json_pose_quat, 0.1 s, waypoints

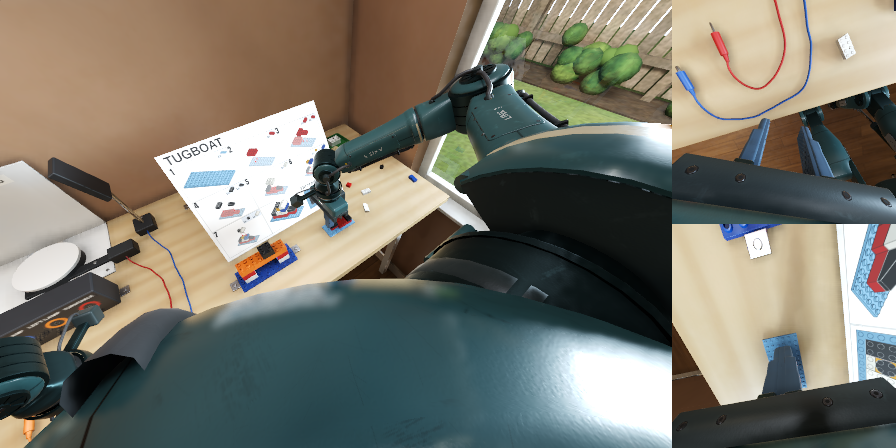R 418 -273 812, -1 0 -100, 100 -1 -1, 0. L 298 218 870, -1 -1 -100, -52 -85 1, 38. Base. Head -37 54. Camera 87 -45 1349, 47 -36 -80, -61 -79 0
{"right": {"position": [0.418, -0.273, 0.812], "rotation": [0.003, -0.710, -0.704, 0.004], "gripper": 0.000}, "left": {"position": [0.298, 0.218, 0.870], "rotation": [0.007, 0.963, -0.270, -0.003], "gripper": 0.038}, "base": [0.000, 0.000, 0.000], "head": [-0.653, 0.934]}

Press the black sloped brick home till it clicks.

{"right": {"position": [0.418, -0.275, 0.795], "rotation": [0.012, -0.710, -0.704, 0.001]}, "left": {"position": [0.298, 0.218, 0.869], "gripper": 0.039}, "base": [-0.001, 0.000, 0.000], "head": [-0.640, 0.925]}
